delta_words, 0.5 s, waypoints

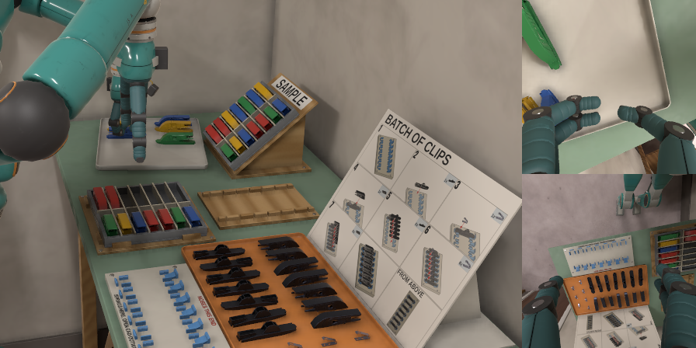R -166 432 1132, 0 100 0, -20 0 98, 126, tips 0 -75 146, 12 74 147, -12 74 147. L -292 689 1803, 0 100 -1, -28 -1 -96, 21, tips 0 19 129, 12 -18 131, -12 -18 131. Base. Camera 1545, 2 40 92, 100 -5 0

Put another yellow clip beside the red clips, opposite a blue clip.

R right 0i500500500 L left 11 down 4 away 144 ccw 27 close 1t500500500i500500500m500500500 B500500500
